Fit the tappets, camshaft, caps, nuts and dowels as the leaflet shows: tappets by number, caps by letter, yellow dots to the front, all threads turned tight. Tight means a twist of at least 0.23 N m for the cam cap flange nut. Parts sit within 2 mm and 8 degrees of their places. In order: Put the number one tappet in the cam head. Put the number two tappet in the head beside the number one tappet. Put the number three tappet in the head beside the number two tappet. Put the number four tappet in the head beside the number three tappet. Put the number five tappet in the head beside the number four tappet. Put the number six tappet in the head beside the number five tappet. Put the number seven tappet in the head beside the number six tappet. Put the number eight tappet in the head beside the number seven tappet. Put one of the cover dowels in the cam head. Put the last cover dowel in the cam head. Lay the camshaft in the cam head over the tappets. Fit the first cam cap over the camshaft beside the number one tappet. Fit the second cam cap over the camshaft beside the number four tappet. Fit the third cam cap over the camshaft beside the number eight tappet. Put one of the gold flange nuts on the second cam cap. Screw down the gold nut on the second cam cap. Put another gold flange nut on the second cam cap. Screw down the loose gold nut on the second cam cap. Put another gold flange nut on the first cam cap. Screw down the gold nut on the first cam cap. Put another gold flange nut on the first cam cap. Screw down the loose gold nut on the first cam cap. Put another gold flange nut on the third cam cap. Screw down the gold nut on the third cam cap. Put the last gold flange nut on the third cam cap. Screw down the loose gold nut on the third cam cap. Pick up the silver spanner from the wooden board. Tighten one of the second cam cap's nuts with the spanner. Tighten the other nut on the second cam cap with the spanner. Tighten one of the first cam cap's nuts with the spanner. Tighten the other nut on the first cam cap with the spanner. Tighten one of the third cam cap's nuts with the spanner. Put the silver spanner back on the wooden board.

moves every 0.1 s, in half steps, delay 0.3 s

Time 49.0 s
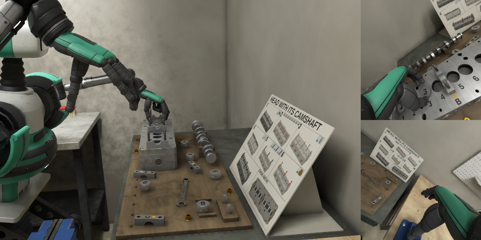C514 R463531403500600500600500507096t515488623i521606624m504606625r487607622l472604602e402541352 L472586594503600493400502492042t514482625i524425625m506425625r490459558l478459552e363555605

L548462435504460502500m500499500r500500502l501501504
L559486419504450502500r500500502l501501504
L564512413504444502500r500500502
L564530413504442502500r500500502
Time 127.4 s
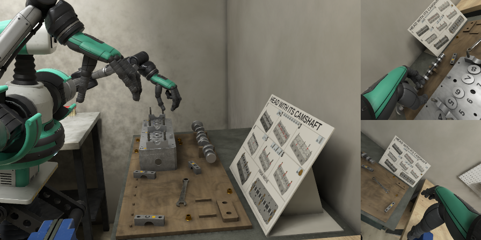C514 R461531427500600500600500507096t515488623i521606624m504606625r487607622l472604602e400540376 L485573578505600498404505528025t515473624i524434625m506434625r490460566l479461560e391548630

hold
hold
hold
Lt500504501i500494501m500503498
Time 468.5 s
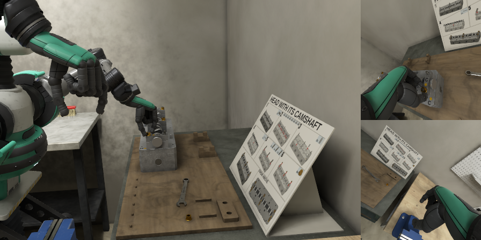C514 R456530397500600500600500507030t515516625i515578626m506544574r490540566l478539559e392543351 L469582528503600502441503420007t515469625i515436625m506458573r491461565l478460558e419521584

hold
hold
Lt500498499
Lt499494499i500504500
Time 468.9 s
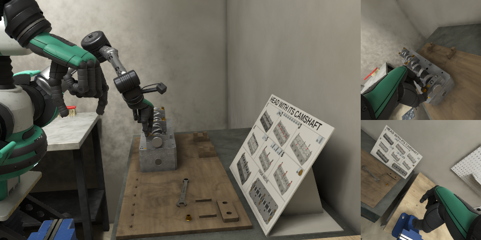C514 R456530396500600500600500507030t515516625i515578626m506544574r490540566l478539559e392543351 L469582528501600505479505402007t515469625i515437625m506457574r491460566l479461559e423511572

L499502498
L500502500500508500500t500501500i501505500
L500502503498550501500t501500500i500501500e473500531
L500500503498596501500t501495499i501506498m500500499r499500499
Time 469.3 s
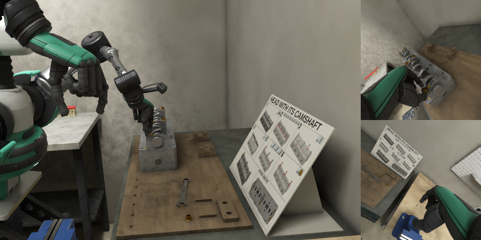C514 R456530396500600500600500507030t515516625i515578626m506544574r490540566l478539559e392543351 L469582529501600505479505402003t515466624i515440626m506457574r491460566l479461559e423511571

L497500502500622500500t501489497i501510496m500500497r500500497l500500498e420524593
L497500502500626500500t501487496i502511496r500500497
L497498500499628498500t500488496m500500497r500500497l501500497
L498498501499626498500t499488496i502511496m500500497r500500497
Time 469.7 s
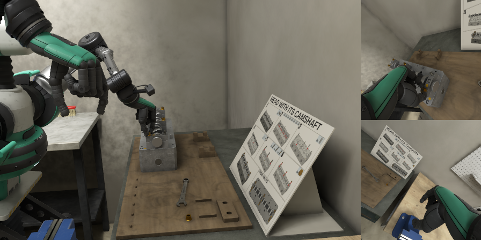C514 R456530396500600500600500507030t515516625i515578626m506544574r490540566l478539559e392543351 L469582529502600503431504427002t516466624i516442625m506457573r490460565l479461559e414513583

L498498501499618498500i502512496m500500497r500500497l501500498
L500498503499610498500m500500497r500500497l500500498
L501498502499602498500
L501498502499598498500t500490497m500500497r500500497l500500498
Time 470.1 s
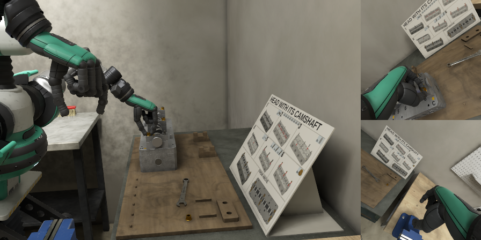C514 R456530397500600500600500507030t515516625i515578626m506544574r490540566l478539559e392543351 L469582528504600500400504505001t516464624i516441625m507456569r490460561l480461556e395530601

L501498502497596500500
L501498502497598500500t500489497m500500497r500499498l500499498
L503498500497600500500e542514492
Re500500500 L503498500498606501500
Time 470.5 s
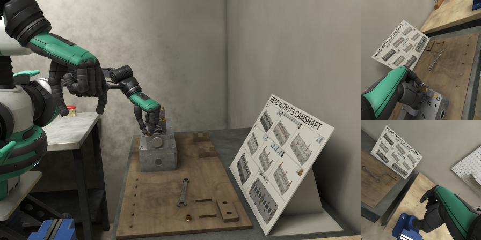C514 R456530396500600500600500507030t515516625i515578626m506544574r490540566l478539559e392543351 L469582529503600497432504573001t516465624i516442625m507456565r491460558l479461553e389538604

Re496498501 L502498499497616502500t500489496m500499499r499499499l500499499e586504471
L502496499498624501500
L500500497497628502500
L500498497498610501500r500498499l500499499e594494442
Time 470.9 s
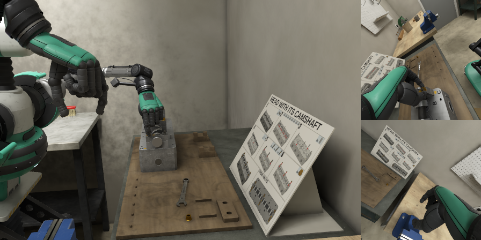C514 R456530397500600500600500507030t515516625i515578626m506544574r490540566l478539559e392543351 L469582529501600496490504599001t516465624i516442625m507456564r490459557l479460552e401538601

L500498497498564501500
hold
hold
hold
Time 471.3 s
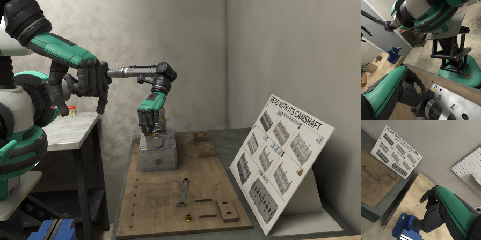C514 R456531396500600500600500507030t515516625i515578626m506544574r490540566l478539559e393543352 L469583529497600495557505582001t517465624i516442625m507455563r490457556l478458551e417538591

L500496500501454502500t499493498i501507498
L500494500501408502500t500499500i500501500e422500550
L498494501500384500500t501501500i500499500
L497494502499382498500t501501500i500499500
